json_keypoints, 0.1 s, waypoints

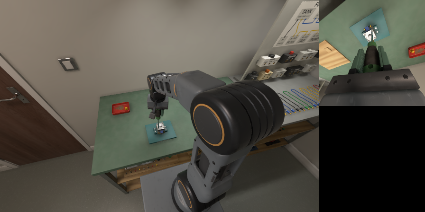R 409 47 234, 0 0 -100, 28 96 0, 31. Base. Head -15 47. Camera 16 146 715, 66 -18 -73, -26 -97 0
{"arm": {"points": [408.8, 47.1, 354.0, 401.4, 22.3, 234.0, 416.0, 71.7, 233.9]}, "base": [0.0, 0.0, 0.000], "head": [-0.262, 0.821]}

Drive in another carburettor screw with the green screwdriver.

{"arm": {"points": [409.1, 49.0, 350.0, 393.2, 33.7, 230.0, 424.7, 64.1, 230.0]}, "base": [0.4, 0.0, 0.000], "head": [-0.254, 0.817]}
